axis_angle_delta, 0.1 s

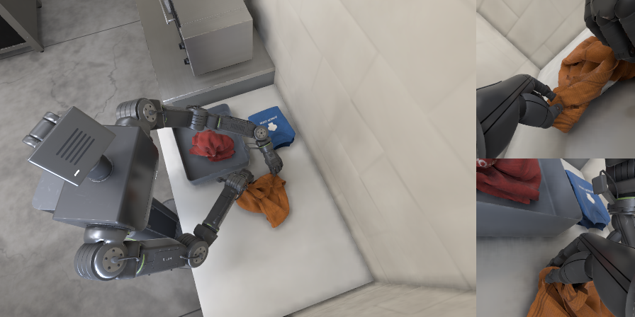R 389 170 34, -4 -12 -99, 39 91 -13, 2, tips 11 32 106, 18 45 106, 5 48 106, -10 47 101, -23 40 92. L 529 225 34, 19 -29 -94, -50 80 -34, 0, tips 18 -47 98, 18 -57 106, 3 -40 102, -11 -44 102, -23 -46 92. Base. Camera 450 -215 1208, -7 39 -92, 100 6 -5

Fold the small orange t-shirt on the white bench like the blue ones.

right position: -0.2 0.6 -0.5; rotation: -0.86 0.38 0.35 0.9; gripper: 0.0; thumb: 1.1 5.3 -3.9; index: -0.4 -3.2 -1.9; middle: -0.1 -1.6 -0.8; ring: 0.0 -0.4 -0.2; little: -0.1 0.1 0.0
left position: -0.3 0.6 -0.6; rotation: -0.36 0.93 -0.01 0.6; thumb: 0.3 -2.8 -2.4; index: -0.1 3.2 -1.5; middle: 0.1 0.5 -0.3; ring: 0.0 0.0 0.0; little: 0.0 0.0 0.0
base: 0.0 0.0 0.0
